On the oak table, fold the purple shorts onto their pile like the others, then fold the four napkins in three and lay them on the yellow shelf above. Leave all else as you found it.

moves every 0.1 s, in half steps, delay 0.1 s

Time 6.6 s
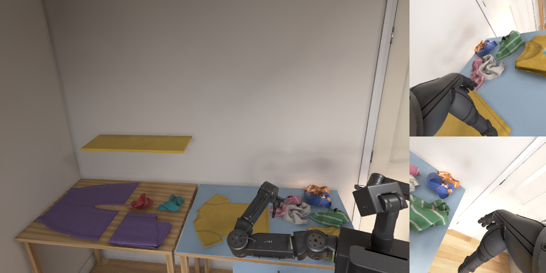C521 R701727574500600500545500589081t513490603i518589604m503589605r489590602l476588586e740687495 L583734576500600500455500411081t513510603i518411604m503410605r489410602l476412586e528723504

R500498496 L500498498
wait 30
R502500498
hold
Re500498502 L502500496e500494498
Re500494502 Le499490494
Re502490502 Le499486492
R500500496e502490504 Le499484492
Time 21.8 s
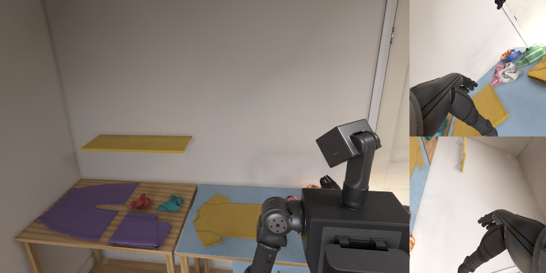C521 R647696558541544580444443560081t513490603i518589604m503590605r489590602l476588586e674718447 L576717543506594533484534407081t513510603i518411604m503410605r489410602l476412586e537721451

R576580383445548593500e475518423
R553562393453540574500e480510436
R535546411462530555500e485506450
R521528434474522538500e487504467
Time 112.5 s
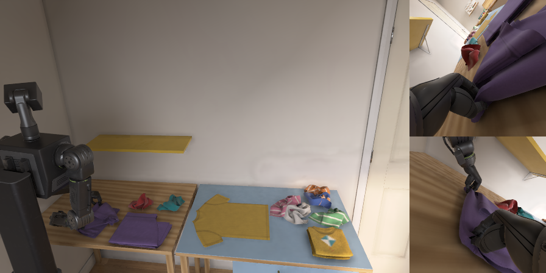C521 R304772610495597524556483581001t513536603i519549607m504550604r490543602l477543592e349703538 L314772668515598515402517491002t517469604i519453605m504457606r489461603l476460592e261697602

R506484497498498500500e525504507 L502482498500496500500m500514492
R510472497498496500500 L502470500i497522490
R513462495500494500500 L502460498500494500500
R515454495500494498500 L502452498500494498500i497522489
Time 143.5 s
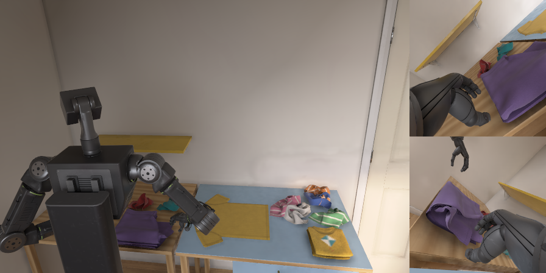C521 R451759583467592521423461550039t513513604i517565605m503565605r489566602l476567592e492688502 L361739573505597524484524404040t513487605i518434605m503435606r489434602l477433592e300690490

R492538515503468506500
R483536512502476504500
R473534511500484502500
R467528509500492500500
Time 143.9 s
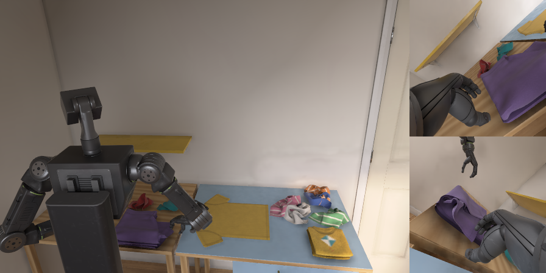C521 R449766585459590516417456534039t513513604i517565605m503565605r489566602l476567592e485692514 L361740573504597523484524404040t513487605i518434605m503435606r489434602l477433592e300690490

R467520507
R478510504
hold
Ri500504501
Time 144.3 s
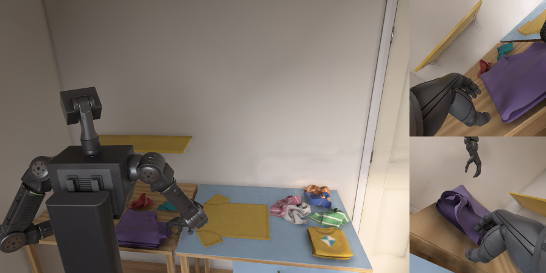C521 R445769587458590515416456531037t513513604i517562604m504563605r489566602l476567592e480694519 L361739573505597524484524404040t513487605i518434605m503435606r489434602l477433592e300690490

Rm500503501
Ri501505502m500504501
Rt500503500i501501501m500499501r500497500l500497500
Rt500505500i500497501m500496501r500495500l500494500
R494504499t500505500i500496500r500495500
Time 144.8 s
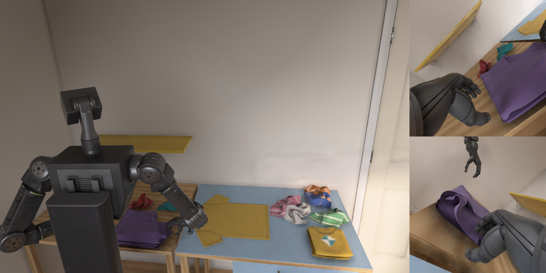C521 R444769587458589515416455531037t513513604i517562605m503563605r489566602l477567592e480694519 L361739573504597524484524404040t513487605i518434605m503435606r489434602l477433592e300690490

R496504500t500505500i500496500m500495500r500495500l500494500
R500504498t500504500i500496500m500495500r500495500l500495500
Rt500504500m500495500r500495500l500495500
Rt500504500i500497501m500495500r500495500l501495500
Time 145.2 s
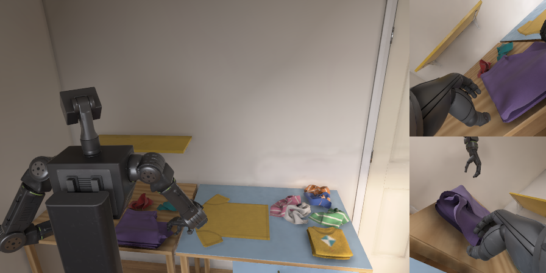C521 R444769587458590515416455531024t513520604i517556605m504557605r489559602l476559592e480694519 L361740573505597524484524404040t513487605i518434605m503435606r489434602l477433592e300690490

Rt500504500i500497501m500495500r500495500l501495500
Rt500504500i500496500m500495500r500495500l500495500
Rt500504500i500494500m500495500r500495500l500495500
Rt500505500i500494500m500495500r500495500l500495500
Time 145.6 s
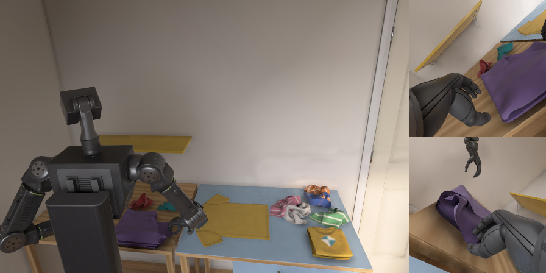C521 R444769587458590515416456531015t513524605i517553606m504551605r489552602l477553592e480694519 L361740573505597524484524404040t513487605i518434605m503435606r489434602l477433592e300690490

Rt499505500i500495500m500495500r500495500l500495500
Rt499505500i500494500m500495500r500495500l500495500
Rt500505500i500494500m500495500r500494500l500495500
Rt500505500i500494499m500495500r500494500l500495500
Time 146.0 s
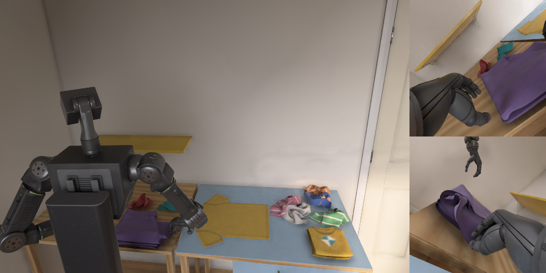C521 R444769587459590515416456531003t512530605i517546606m504544605r489546602l477546592e480694519 L361740573505597523484524404040t513487605i518434605m503435606r489434602l477433592e300690490

Rt500505500i500494498m500495500r500494500l500495500
Rt500506500
Rt500507499i500497499
Rt501508499i500499500m500498499
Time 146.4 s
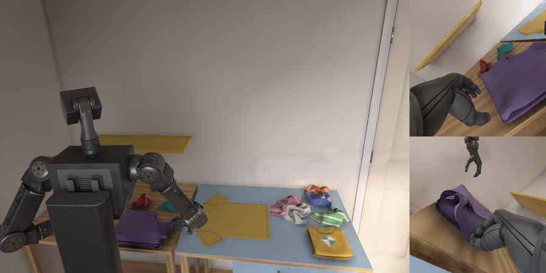C521 R444769587459590515416456531000t512532606i518540605m503539606r489539603l476540592e480694519 L361740573505597523484524404040t513487605i518434605m503435606r489434602l477433592e300690490

Rt501510496i500496498m500497498
Rt502513495i499493497m500496497
Rt501514496i499492497m501496498
Rt502514496
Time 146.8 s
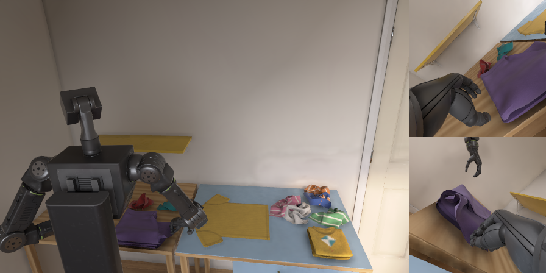C521 R444769587459590515416456531000t512534605i518540605m503539606r489538603l476540592e480694519 L361740573505597523484524404040t513487605i518434605m503435606r489434602l477433592e300690490

hold
Rm500496498
hold
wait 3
R498498498
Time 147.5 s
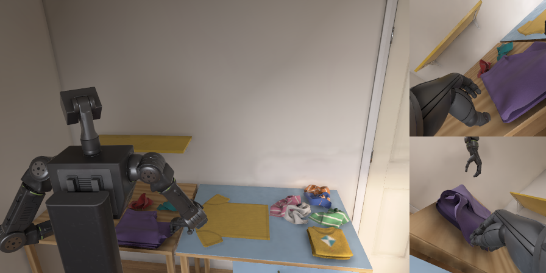C521 R444769587459590515416456531000t512536605i519540605m503539606r489538603l476540592e480694519 L361740573505597523484524404040t513487605i518434605m503435606r489434602l477433592e300690490

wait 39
R498492496
R497484494
R493478491
R489474491
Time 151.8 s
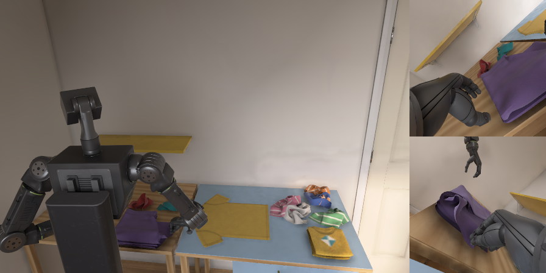C521 R444769587459590515416456531000t512536605i519540605m503539606r489538603l476540592e481694518 L361740573505597523484524404040t513487605i518434605m503435606r489434602l477433592e300690490

R485478490
R483484490
R477492490
R471496491
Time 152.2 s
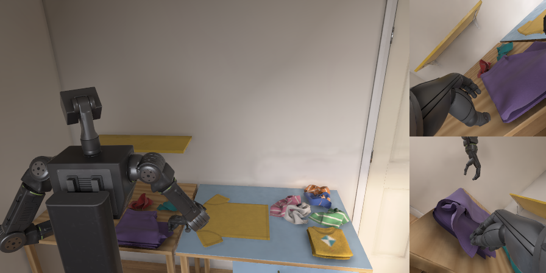C521 R442765586459590515415456531000t512536605i519540605m503539606r489538602l476540592e483693514 L361740573505597523484524404040t513487605i518434605m503435606r489434602l477433592e300690490

R469498493t501502499i499500500m500500499r500501500l500501500
R472500495t501501499i499501500m500502499r500504500l500504500
R480506496t502513496i498492497m501496498r500499500l501500500
R488510499l500499500
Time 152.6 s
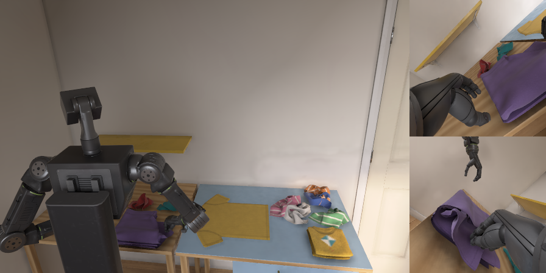C521 R437764584459590515416456531000t512535605i518542605m503540606r489540602l477541592e482694513 L361740573505597523484524404040t513487605i518434605m503435606r489434602l477433592e300690490

hold
R494508499m500496498
hold
hold
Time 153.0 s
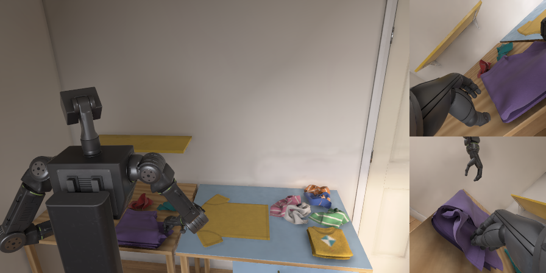C521 R436765584459590515416456531000t511536605i517540605m504539606r489538603l477540592e481695513 L361739573505597524484524404040t513487605i518434605m503435606r489434602l477433592e300690490

hold
R494506499
R494504499
R494502499
R494500499
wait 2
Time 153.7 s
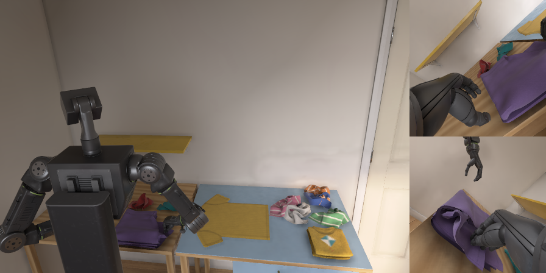C521 R436765584459590515416456531000t511535606i517540605m503539606r489538602l476540592e482695513 L361740573505597524484524404040t513487605i518434605m503435606r489434602l477433592e300690490

R496500500
R498500504
R499500510
R499500512
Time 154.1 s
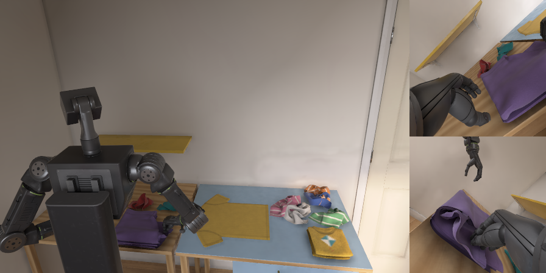C521 R435764584459590515416456531000t511536605i517540605m503539606r489538602l476540592e482695513 L361739573505597524484524404040t513487605i518434605m503435606r489434602l477433592e300690490

R501500514
R501500514
R501500514
R501500514
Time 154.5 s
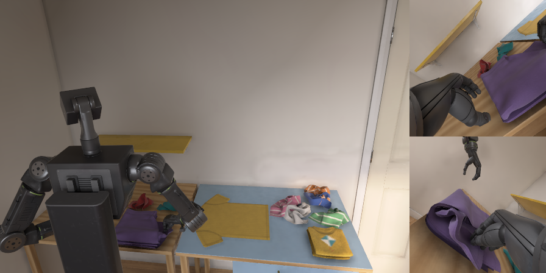C521 R435764587459590515416456531000t511536605i518540605m503539606r489538602l476540592e481695515 L361740573505597524484524404040t513487605i518434605m503435606r489434602l477433592e300690490

R501500514
R501500514
R501500514
R501500514
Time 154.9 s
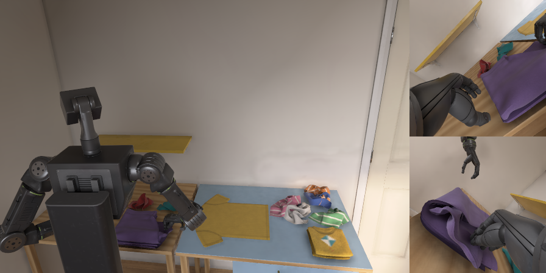C521 R435764589459590515416456531000t511536605i518540605m503539606r489538602l476540592e480695517 L361740573505597524484524404040t513487605i518434605m503435606r489434602l477433592e300690490

R501500514
R501500514
R501498512
R501500512
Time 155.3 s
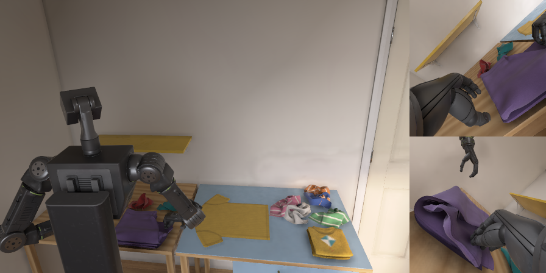C521 R435764592459590515416456531000t511536605i518540605m503539606r489538602l476540592e479695520 L361740573505597524484524404040t513487605i518434605m503435606r489434602l477433592e300690490

R501500512
hold
R500500504
hold
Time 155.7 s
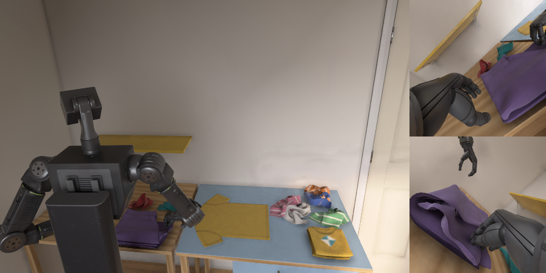C521 R436764594459590515416456531000t511536605i518540605m503539606r489538602l476540592e478695522 L361740573505597524484524404040t513487605i518434605m503435606r489434602l477433592e300690490

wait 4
R500500500
R500500504
R499500508
R501500510
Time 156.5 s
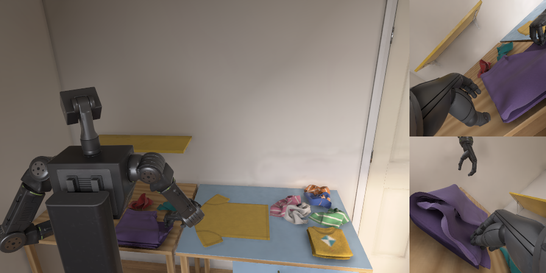C521 R436764595459590515416456531000t511536605i518540605m503539606r489538602l476540592e477695523 L361740573505597524484524404040t513487605i518434605m503435606r489434602l477433592e300690490

R501500510
R503500510
R501500510
R501500510
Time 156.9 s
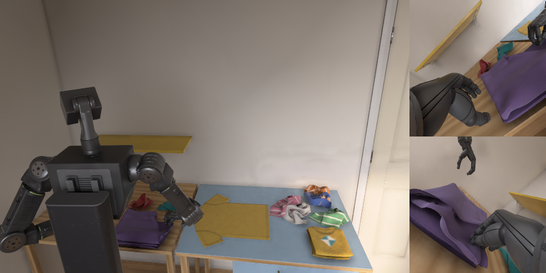C521 R436764597459590515416456531000t511536605i518540605m503539606r489538602l476540592e477694525 L361740573505597524484524404040t513487605i518434605m503435606r489434602l477433592e300690490

R501500510
R501500510
R501500510
R501500510
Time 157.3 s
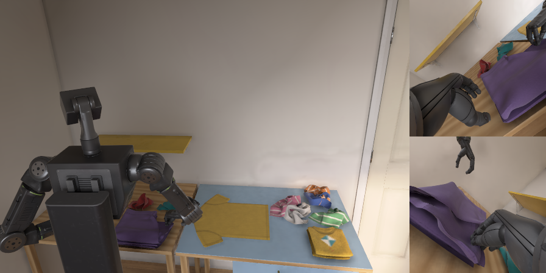C521 R436765599459590515416456531000t512536605i518541605m503539606r489538602l476540592e476694527 L361740573505597524484524404040t513487605i518434605m503435606r489434602l477433592e300690490

R501500510
R501500510
R503500510
R501500510
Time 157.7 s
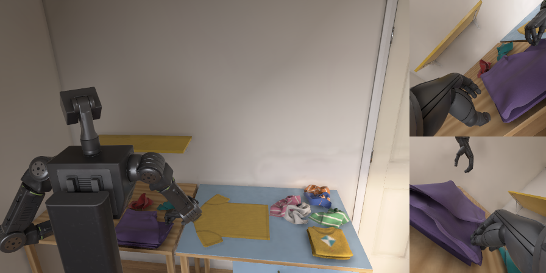C521 R436764600459590515416456531000t512536605i518541605m503539606r489538602l476540592e475694529 L361740573505597524484524404040t513487605i518434605m503435606r489434602l477433592e300690490

R501500510
R501500510
R501500508
hold
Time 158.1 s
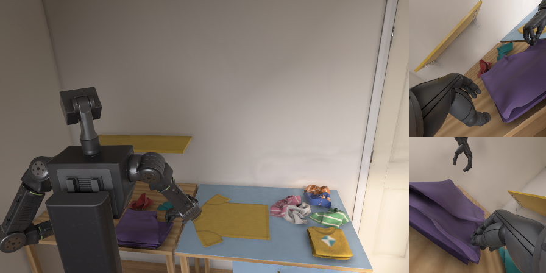C521 R436765602459590515416456531000t512536605i518541605m503539606r489538602l476540592e474693531 L361740573505597524484524404040t513487605i518434605m503435606r489434602l477433592e300690490

R500500502
hold
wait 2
R504486498t502509497i500496498m500500499r500504500l499502501
R508470499500504498500t501493501i501513503m499511502r498516502l497513503
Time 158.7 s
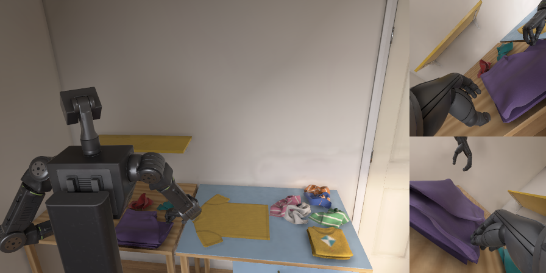C521 R436764603459590515416456531000t512536605i518541605m503539606r489538602l476540592e473693532 L361740573505597524484524404040t513487605i518434605m503435606r489434602l477433592e300690490

R512454499498508496500t502479500i501529502m499529501r498531502l499526502
R514444499497514494500t501470499i502530500m500533500r499530500l502531498
R514444501495520491500t500475498i499519498m501522498r501519498l503521497
R512450503495526491500i499510498m501510498r502508498
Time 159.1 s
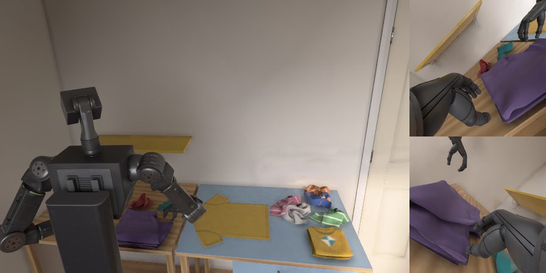C521 R439757603463591516416460536042t513514606i519567607m503569607r488569604l476569594e479692526 L361740573505597523484524404040t513487605i518434605m503435606r489434602l477433592e300690490

R509458507495530491500r502504499l501505498
R509462509493532491500t500498500
R509466513493532491500l500502499
R509468513493532491500
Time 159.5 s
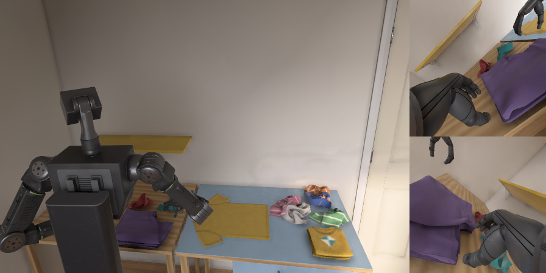C521 R441749605472594518422467553057t512504604i518574606m503574605r490574602l478573592e487690520 L361740573505597523484524404040t513487605i518434605m503435606r489434602l477433592e300690490

R509470515493532491500e532474499
R510472517493532491500
R510474517493532491500
R508476519493532491500
